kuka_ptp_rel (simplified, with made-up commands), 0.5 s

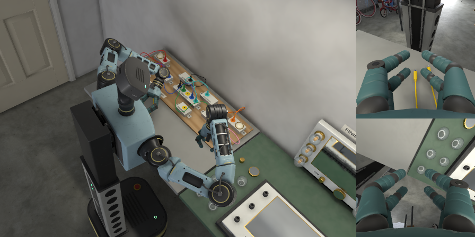R joints 100 70 -67 132 115 -111 122, 317 -237 301, 0 0 -100, 58 -82 0, 31, tips 19 -24 131, 19 24 131, -19 24 131, -19 -24 131. L joints 80 67 -108 107 140 -91 -28, 251 201 117, -76 -51 -41, -55 83 0, 19, tips 19 18 131, 19 -17 131, -19 -17 131, -19 18 131. Torso joints 684. Base. Camera -298 -793 1500, 38 49 -79, 84 -54 7

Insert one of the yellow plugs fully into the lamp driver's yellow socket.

R: PTP_REL {A1 0.02, A2 0.04, A3 0.02, A4 0.06, A5 0.04, A6 0.00, A7 0.03}
L: PTP_REL {A1 -6.87, A2 -5.57, A3 -1.42, A4 -10.76, A5 4.44, A6 -1.71, A7 -7.68}
L: GRIP(19.1)
